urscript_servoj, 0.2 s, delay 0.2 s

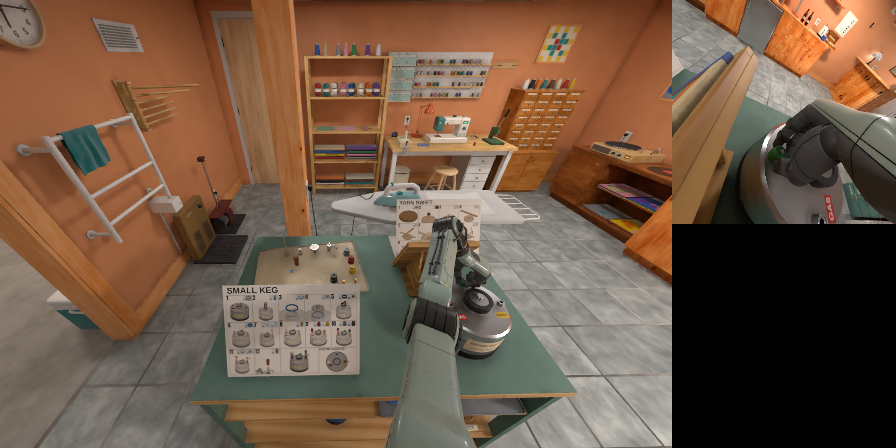R joints -31 58 43 -37 -94 76, 776 284 167, 0 0 -100, 64 -77 0, 10, tips 18 38 148, 33 72 151, 8 62 146, -14 52 68. Torso joints 634. Base. Head 57 36. Camera 76 73 830, 44 68 -59, 84 -54 0
servoj([-0.5470, 1.0107, 0.7586, -0.6419, -1.6419, 1.3272])
rq_move(232)
set_thumb([0.018, 0.038, 0.148])
set_index([0.033, 0.072, 0.151])
set_middle([0.008, 0.062, 0.146])
set_ring([-0.014, 0.052, 0.068])
set_torso([0.634])
set_base([0.000, 0.000, 0.0000])
set_head([0.9949, 0.6276])

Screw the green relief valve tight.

servoj([-0.5479, 1.0141, 0.7489, -0.6422, -1.6387, 1.3329])
rq_move(254)
set_thumb([0.035, 0.077, 0.130])
set_index([0.026, 0.043, 0.138])
set_middle([0.007, 0.057, 0.144])
set_base([0.000, 0.000, 0.0007])
set_head([0.9932, 0.6278])
